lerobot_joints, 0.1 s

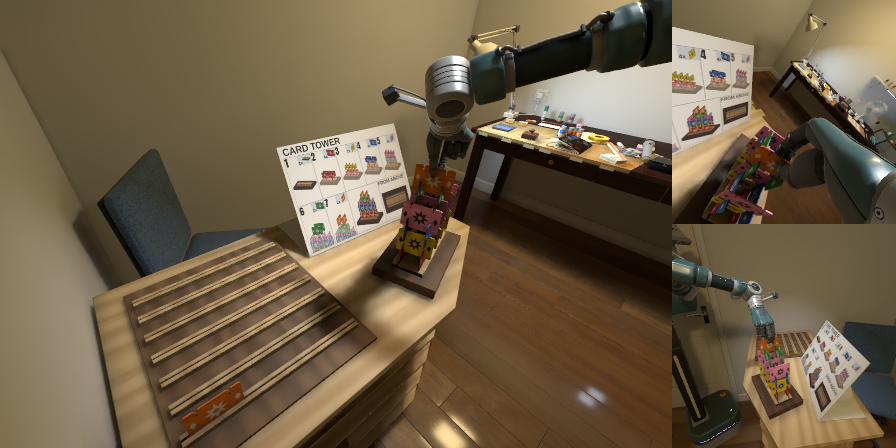R joints 44 117 -63 114 59 -79 112, 267 -627 271, 0 -9 -100, -17 -98 9, 3, tips 15 39 124, 23 57 126, 6 57 125, -10 43 56, -22 42 51. Torso joints 764. Base. Camera 253 30 544, 29 -78 -56, -93 -36 2
{"j1.pos": 43.6, "j2.pos": 117.1, "j3.pos": -62.7, "j4.pos": 113.9, "j5.pos": 59.3, "j6.pos": -79.3, "j7.pos": 112.0, "grip.pos": 3, "thumb_x.pos": 14.6, "thumb_y.pos": 38.7, "thumb_z.pos": 124.3, "index_x.pos": 23.2, "index_y.pos": 56.9, "index_z.pos": 125.8, "middle_x.pos": 6.4, "middle_y.pos": 57.3, "middle_z.pos": 125.3, "ring_x.pos": -10.2, "ring_y.pos": 42.7, "ring_z.pos": 56.1, "little_x.pos": -21.9, "little_y.pos": 41.8, "little_z.pos": 50.9, "t1.pos": 763.9, "forward.pos": 0.0, "left.pos": 0.0, "turn_left.pos": 0.0}

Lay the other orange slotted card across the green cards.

{"j1.pos": 43.9, "j2.pos": 117.7, "j3.pos": -61.0, "j4.pos": 113.7, "j5.pos": 60.5, "j6.pos": -80.4, "j7.pos": 110.4, "grip.pos": 16, "thumb_x.pos": 14.6, "thumb_y.pos": 32.2, "thumb_z.pos": 124.3, "index_x.pos": 23.0, "index_y.pos": 62.9, "index_z.pos": 125.8, "middle_x.pos": 6.4, "middle_y.pos": 62.3, "middle_z.pos": 125.3, "ring_x.pos": -10.2, "ring_y.pos": 40.7, "ring_z.pos": 62.1, "little_x.pos": -20.9, "little_y.pos": 38.8, "little_z.pos": 53.9, "t1.pos": 763.9, "forward.pos": 0.1, "left.pos": 0.0, "turn_left.pos": 0.0}
